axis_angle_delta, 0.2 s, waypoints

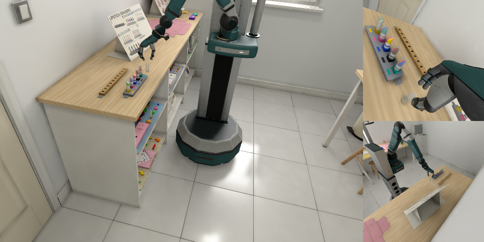R 282 -452 892, 1 0 -100, 40 -92 0, 31, tips 15 24 124, 23 70 125, 6 70 125. Base. Camera 1639 -21 1526, -78 -11 -62, -19 98 6

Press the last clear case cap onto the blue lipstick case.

position: 0.0 0.0 -1.9; rotation: -0.06 0.86 0.51 0.7; gripper: 3.1; thumb: 0.0 0.0 0.0; index: 0.0 0.0 0.0; middle: 0.0 0.1 0.0
base: 0.0 0.0 0.0
